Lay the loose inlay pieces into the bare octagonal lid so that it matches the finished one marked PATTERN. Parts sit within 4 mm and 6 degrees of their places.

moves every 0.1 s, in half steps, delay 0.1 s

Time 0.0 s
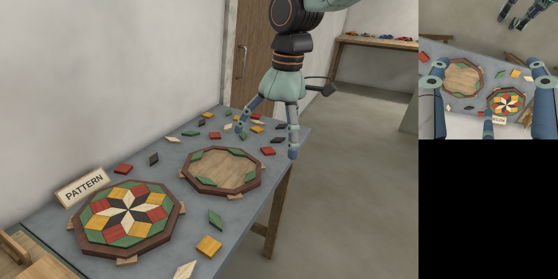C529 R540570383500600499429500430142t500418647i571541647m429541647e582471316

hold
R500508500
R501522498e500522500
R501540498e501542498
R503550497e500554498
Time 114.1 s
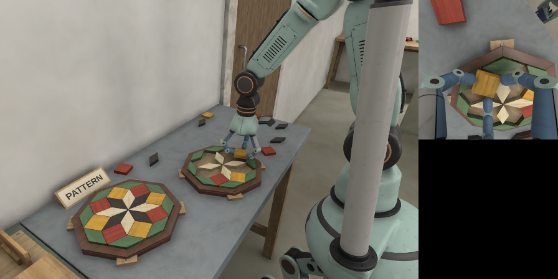C529 R532621441500600501465501407047t500468635i527515633m473515632e580490415

hold
hold
hold
hold
R500502500501502498500
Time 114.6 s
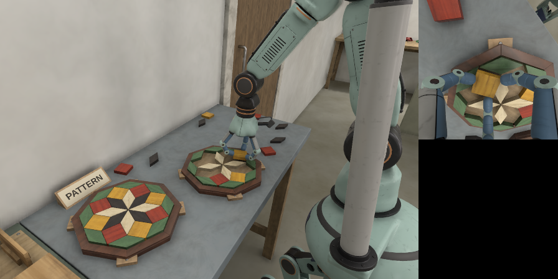C529 R532621441500600500465500406047t500468635i527515633m473515632e579490416

R500506500501502496500i494496496m505500498
R500508500501502498500
R500508500
R502508500
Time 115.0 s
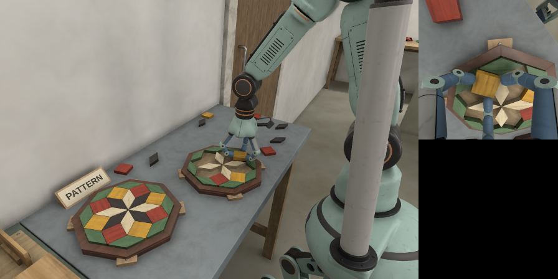C529 R532622441502600501464501407047t500468635i527515632m473516632e578491416

R502508500
R504508499
hold
hold
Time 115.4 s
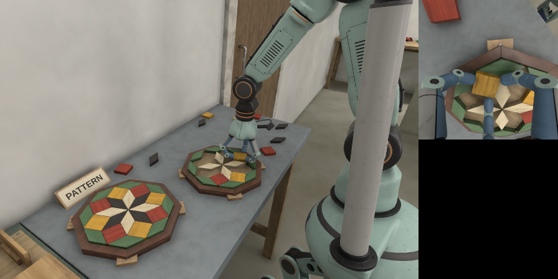C529 R532624440502600501464502407048t500468635i527515632m473516632e577491417

hold
Rt500501500i497498499m502499499
Rt500500499i499500500m501500500
Rt500498502i502501503m498501502
hold
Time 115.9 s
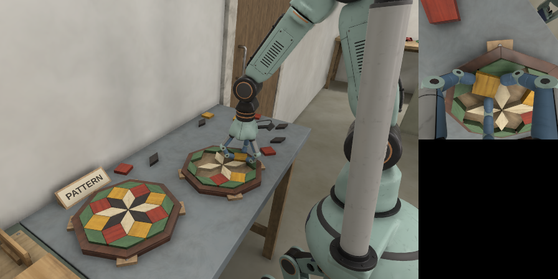C529 R533624440502600501464502407048t500467635i527515632m473516633e577491417

Rt500499501m497501503
Rt500500499i501501501
R500496500
R500490500
R505484503500504500500
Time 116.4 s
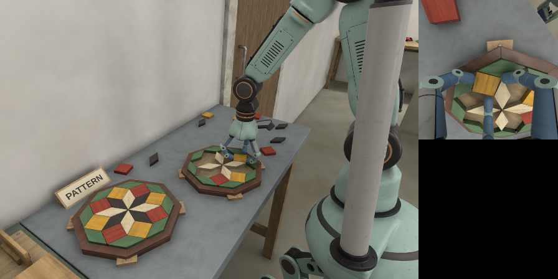C529 R533623440502600501464502407052t500466635i529517635m470517636e578491416

R513480511500510500500
R534480527500524500500
R557486545500542500500
R573494560500556502500
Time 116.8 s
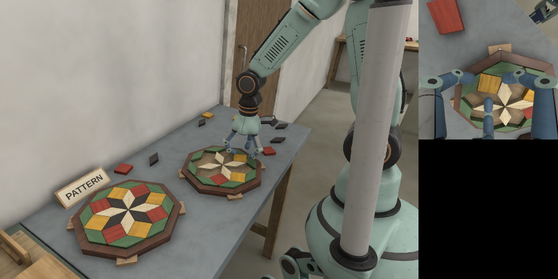C529 R536620443502600501456501410053t500466635i529517635m470517636e582490415

R578504565500560502500
R575516561500558502500
R565526554500550500500
R547530540500536500500
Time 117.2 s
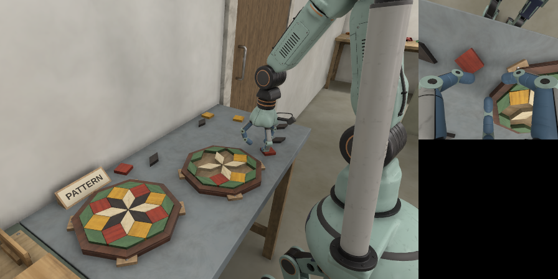C529 R553621457500600499420499440053t500466635i529517635m470517636e586489418

R529528524502520500500
R513520509501508498500
R503510503
hold
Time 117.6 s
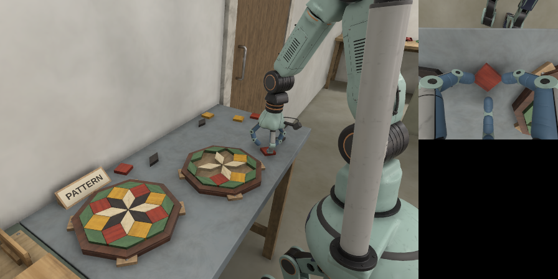C529 R559626462500600499412500452053t500466635i529517635m470517636e584491421

R500500500
hold
hold
hold
